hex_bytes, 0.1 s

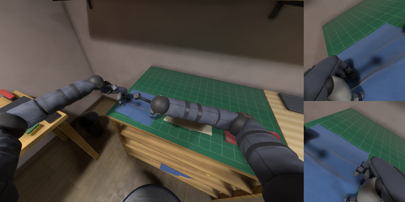R 9 483 389, -22 97 6, 33 1 94, 30, tips 15 16 124, 15 80 125, 6 43 74, -10 40 66, -22 39 59. L -169 490 481, 17 98 -13, -50 -3 -87, 19, tips 15 -22 124, 15 -70 125, 6 -44 74, -10 -40 66, -21 -39 60. Base. Head 0 45. Camera 1305, 0 71 71, 100 0 0

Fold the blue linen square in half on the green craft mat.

8017DE8007E481A7ED9AE800800800800800800800800800800800800800800800800800800800800800C48800800800800800800800800800800800800800800800800800800800800
